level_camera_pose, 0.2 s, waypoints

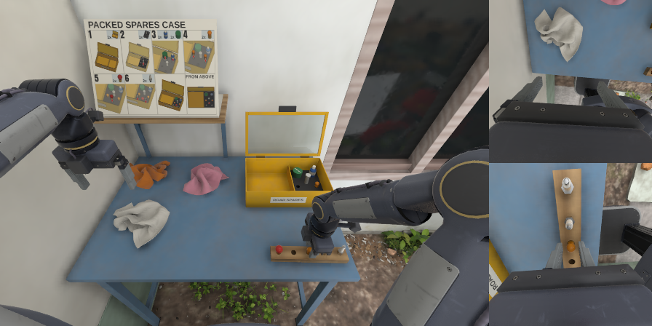R 215 645 315, 0 100 0, 1 0 -100, 31. L -344 384 355, 0 100 0, 100 0 1, 110. Base. Head 0 41. Camera 697, 0 66 75, 100 0 0
R554661329500600500501500400031 L414596339500600500600500501110 B500500500 E500500

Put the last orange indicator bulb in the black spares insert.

R554663329
